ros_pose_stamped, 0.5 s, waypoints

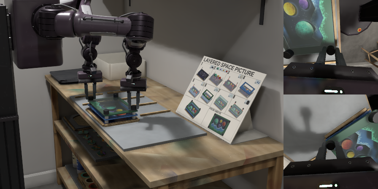R 428 -109 82, 0 0 -100, -86 50 0, 24. L 301 108 82, 0 1 -100, -98 20 0, 24. Base. Camera -223 -1583 609, 41 87 -28, 91 -42 0
right_pose: {position: {x: 0.4281, y: -0.1091, z: 0.0816}, orientation: {x: 0.499, y: -0.867, z: 0.000, w: 0.001}}
right_gripper: {position: 0.0236}
left_pose: {position: {x: 0.3012, y: 0.1081, z: 0.0823}, orientation: {x: -0.634, y: 0.773, z: 0.003, w: 0.003}}
left_gripper: {position: 0.0240}
base: {forward: 0.0000, left: 0.0000, turn_left: 0.000}

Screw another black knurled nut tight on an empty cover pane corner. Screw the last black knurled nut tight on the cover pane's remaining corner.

right_pose: {position: {x: 0.4283, y: -0.1086, z: 0.0819}, orientation: {x: 0.058, y: -0.998, z: 0.001, w: 0.000}}
right_gripper: {position: 0.0386}
left_pose: {position: {x: 0.3011, y: 0.1075, z: 0.0827}, orientation: {x: -0.220, y: 0.975, z: 0.001, w: 0.000}}
left_gripper: {position: 0.0394}
